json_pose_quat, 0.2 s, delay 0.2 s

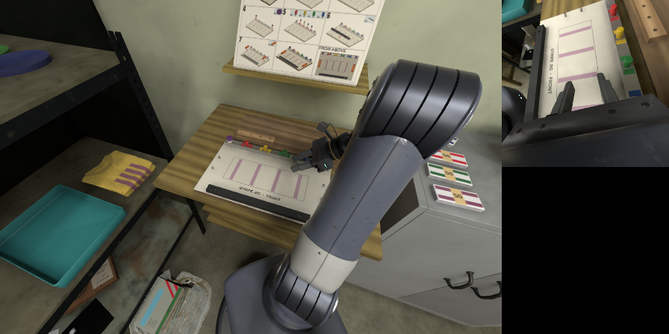R 407 -148 92, 36 67 -65, 87 -49 -2, 42. Base. Camera 15 131 601, 63 -18 -76, -28 -96 0
{"arm": {"position": [0.407, -0.148, 0.092], "rotation": [0.221, -0.786, -0.452, -0.358], "gripper": 0.042}, "base": [0.000, 0.000, 0.000]}

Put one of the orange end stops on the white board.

{"arm": {"position": [0.459, -0.234, 0.090], "rotation": [0.217, -0.778, -0.470, -0.357]}}
